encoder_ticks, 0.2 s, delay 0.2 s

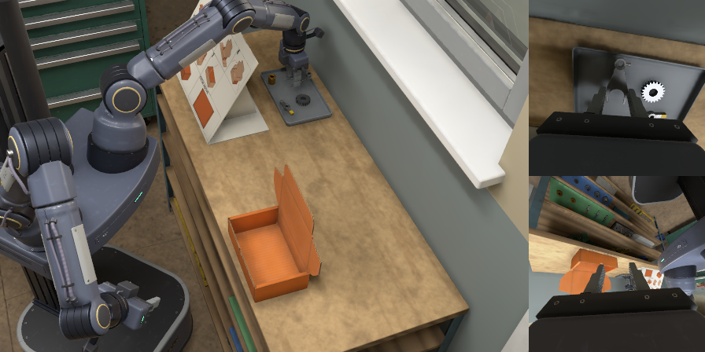R joints -19 35 -58 103 49 82 34, 410 -228 998, -2 71 -71, -100 0 2, 44. L joints 44 48 -40 63 26 56 -27, 307 712 860, 3 4 -100, 78 -62 0, 39. Torso joints 541. Base. Camera 942 -772 2210, -29 60 -75, 88 47 3
1834,2451,1385,3225,2600,2981,2430,44,2544,2590,1596,2768,2346,2681,1738,39,541,0,0,2048

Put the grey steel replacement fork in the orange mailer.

1834,2451,1385,3225,2600,2981,2430,44,2413,2473,1547,2849,2275,2726,1812,29,541,0,0,2048
